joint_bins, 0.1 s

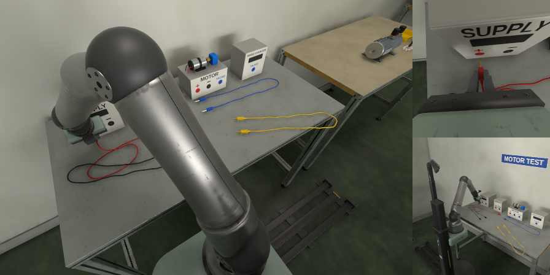R joints -18 30 10 103 -41 26 59, 605 220 910, 47 0 -88, 0 -100 0, 11. Torso joints 467. Base. Camera -2 110 1474, 54 -33 -78, -52 -85 0

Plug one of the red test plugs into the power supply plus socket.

128 129 128 127 128 128 127 0 128 128 128 128
